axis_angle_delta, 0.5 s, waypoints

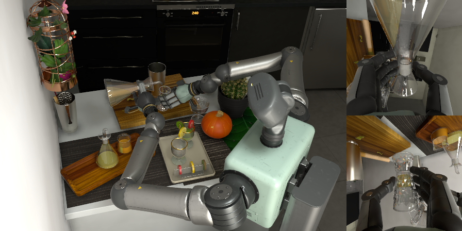R 647 -265 219, 81 25 -54, -28 96 2, 32, tips 0 -25 145, 23 21 146, 0 25 147, -23 21 146. L 714 -172 305, 81 -59 -2, 4 3 100, 29, tips 0 26 145, 23 -27 146, 0 -21 146, -23 -21 145. Base. Camera -203 923 1403, 42 -62 -66, -82 -57 2

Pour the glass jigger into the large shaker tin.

right position: 5.1 -2.7 1.1; rotation: 0.67 0.34 -0.66 13.6; gripper: 1.7; thumb: 0.0 1.5 -0.4; index: 0.0 -0.7 -0.2; middle: 0.0 -1.2 -0.4; ring: 0.0 -0.7 -0.2
left position: 1.0 7.3 3.6; rotation: -0.86 0.46 0.19 12.9; gripper: 1.4; thumb: 0.0 -2.0 -0.7; index: 0.0 1.5 -0.4; middle: 0.0 1.3 -0.5; ring: 0.0 1.2 -0.4
base: 0.0 0.0 0.0
